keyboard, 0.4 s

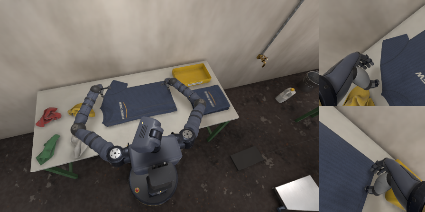R 134 1319 988, 0 100 0, -28 0 96, 50, tips 15 14 125, 21 79 125, 4 79 125, -13 80 122, -28 81 109. L -443 1223 821, 0 100 0, 28 0 -96, 50, tips 14 -14 124, 21 -79 125, 4 -79 126, -13 -80 122, -28 -82 109. Base. Camera 2170, 4 87 50, 100 -5 0

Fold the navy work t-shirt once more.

R> f11 s1 L> f49
